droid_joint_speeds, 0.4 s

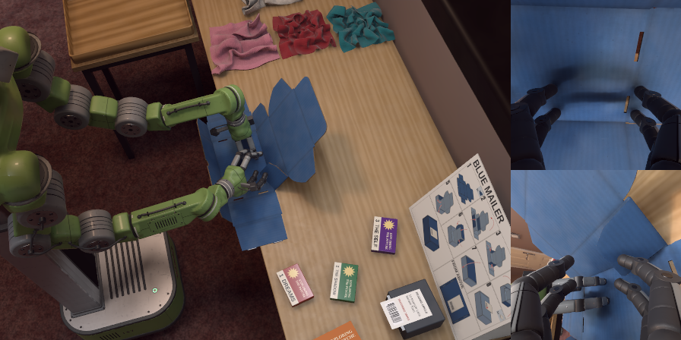R joints -2 -32 77 45 66 -50 106, 625 -44 833, 72 57 -40, 0 -57 -82, 56, tips 19 -35 147, 18 36 146, -18 33 147, -18 -36 146. L joints -14 21 33 53 44 -126 -32, 613 74 779, 10 0 -99, 0 100 -1, 100, tips 19 58 147, 18 -58 147, -18 -58 147, -18 58 147. Torso joints 613. Base. Camera 529 -974 2398, 5 50 -86, 97 -24 -9

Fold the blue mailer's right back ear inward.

[0.64, 0.34, 0.02, -0.28, 0.94, -1.29, 0.15, 0.56, 0.000, 0.000, 0.000, 0.000, 0.000, 0.000, 0.000, 0.003, 0.000, 0.000, 0.000, 0.000, 0.00, 0.00, 0.00, 0.00, 0.00, 0.00, 0.00, 0.20, 0.000, 0.000, 0.000, 0.000, 0.000, 0.000, 0.000, 0.000, 0.000, 0.000, 0.000, 0.000, 0.000, 0.000, 0.000, 0.000]
